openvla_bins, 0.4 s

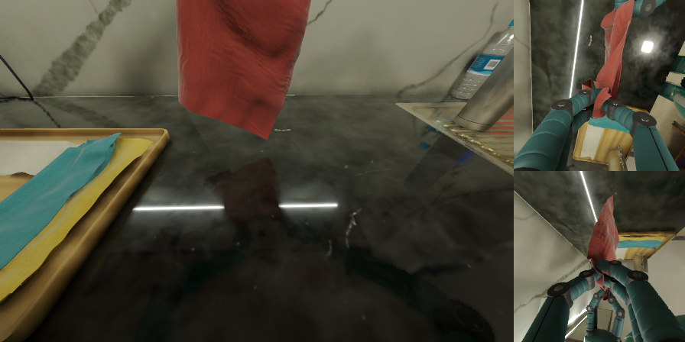R 84 -244 188, -77 33 54, -14 75 -65, 0, tips 0 -5 146, 12 4 147, -12 5 147. L -49 -272 168, 1 74 67, 19 66 -73, 0, tips 0 7 144, 12 -2 147, -12 -3 146. Base. Head 0 42. Camera 1053, 0 -74 -67

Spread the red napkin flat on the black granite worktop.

132 103 105 146 158 123 1 128 128 128 128 128 128 128 128 128 126 128 128 129 120 121 0 128 128 128 128 128 128 128 128 128 128 128 128 128 128
